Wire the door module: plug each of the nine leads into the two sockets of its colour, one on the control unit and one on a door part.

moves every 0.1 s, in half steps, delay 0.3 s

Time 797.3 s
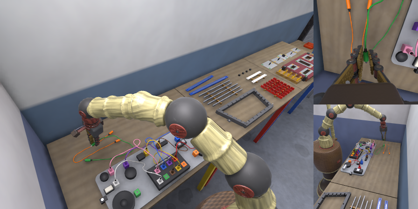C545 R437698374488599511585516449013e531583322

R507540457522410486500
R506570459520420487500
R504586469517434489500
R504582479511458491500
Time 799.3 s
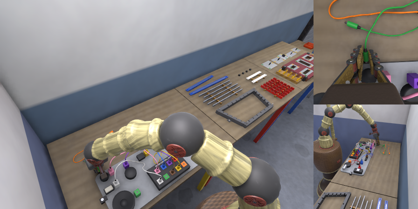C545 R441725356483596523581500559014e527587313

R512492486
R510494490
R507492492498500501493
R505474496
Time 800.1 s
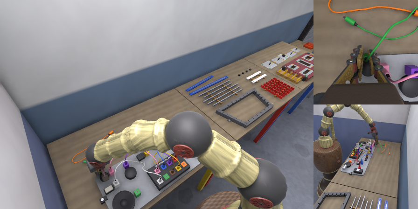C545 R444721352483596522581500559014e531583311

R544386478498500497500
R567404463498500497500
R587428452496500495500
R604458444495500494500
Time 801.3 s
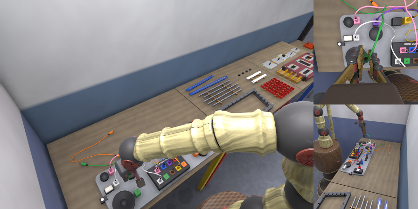C545 R486689330488598516581500559013e574558294

R508506497
hold
hold
hold
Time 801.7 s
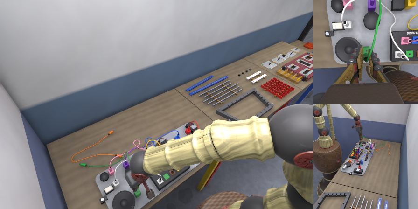C545 R493701326490598515581500559013e574559294

hold
hold
R501506502496500498500
R500516503495500497500
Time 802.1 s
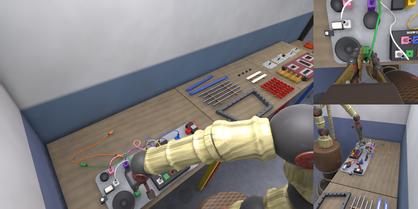C545 R494701326489598515581500559013e574559294

R498526504495500494500
R500532503494500492500
R501532502
R503526500
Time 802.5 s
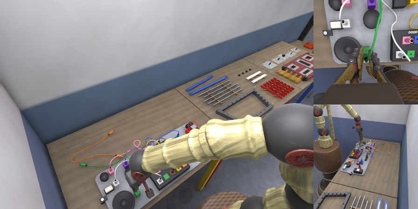C545 R493705326493599512581499559013e569561296

R503518500
R503516498500500500500
R502516499
R502514499
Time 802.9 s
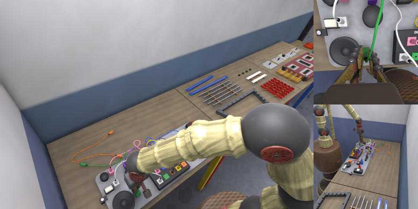C545 R493711327495599510581498559013e564563298

R503516498
R505522496
R505522496
R503522495
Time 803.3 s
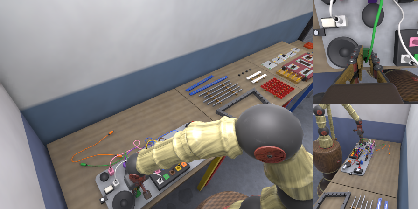C545 R493714327495599510581498559012e561565299

hold
hold
R502506499
R501498502500500500510
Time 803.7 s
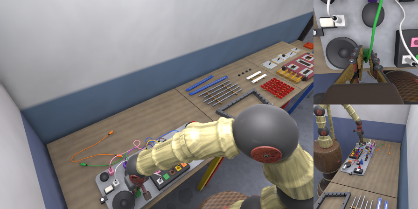C545 R493715327495599510581498559012e560565300

hold
hold
hold
hold
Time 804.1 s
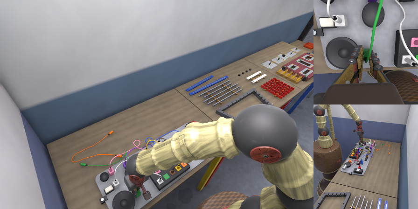C545 R493715327496599510581498559012e560565300

hold
R503494498501500502500
R507490492507500505500
R512480486512500509500
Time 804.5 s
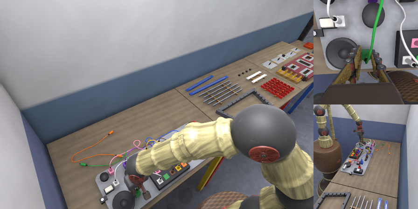C545 R493715327495599510581498559023e560565300

R517452479514500512500
R518424478515502513505
R506404488507510509500
R485400504499522506500
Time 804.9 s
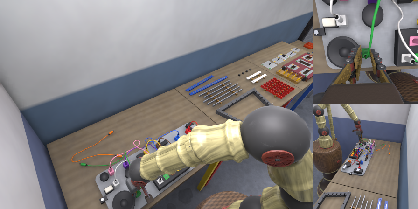C545 R494713325491598516581498559023e564564297

R453420527491546507500
R428448541483568511500
R413470551479582512500
R411482555479586512500
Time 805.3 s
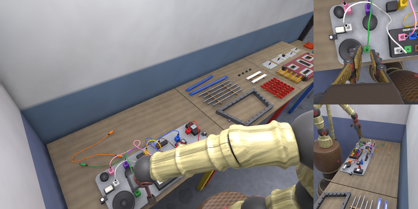C545 R493693324486597521587502549023e580558291

R414488555481588512500
R414492552483588511500
R412494553483588511500
R412502553485590510500
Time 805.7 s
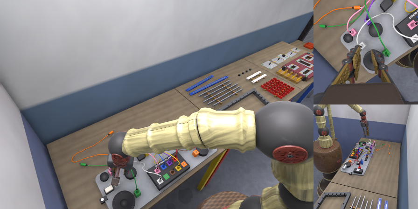C545 R474688335490598514599512488028e567560297

R411510555485590507500
R411522552485588507500
R415540551487584505500
R423560545488578504500
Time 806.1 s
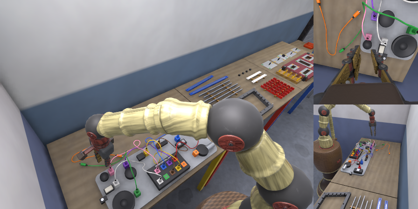C545 R454688347492599508568511428028e549568306

R437580537490562503500
R455588527492546503500
R477576516497528502500
R491552505500514503500
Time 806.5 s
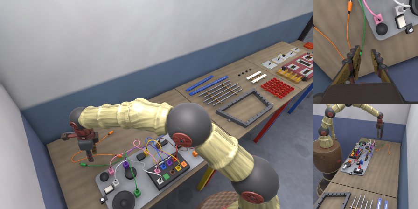C545 R434702358494600501510501400028e527587319

R499522498
hold
Re484502505
hold
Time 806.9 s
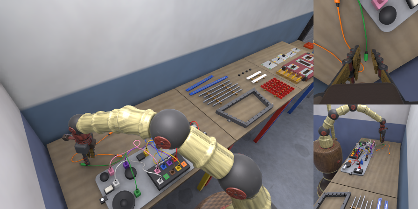C545 R430714361493600500495499400028e521595322

hold
R494510499500502500500
R484520500500506500500
R472536499500508497500
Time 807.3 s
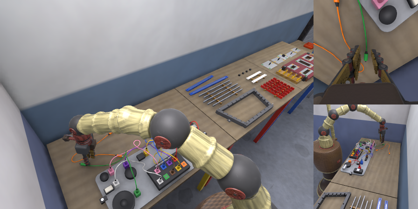C545 R430714361493600500496500400028e521594323

R463544501502508499500
R473544501500508500500
R487534500
R500522500
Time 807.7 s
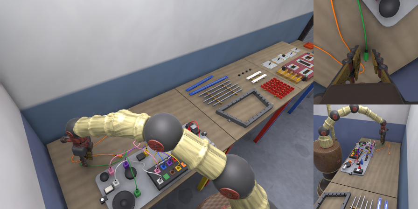C545 R425721361494600500491500400028e516600323

R503512500
hold
R502502499
hold
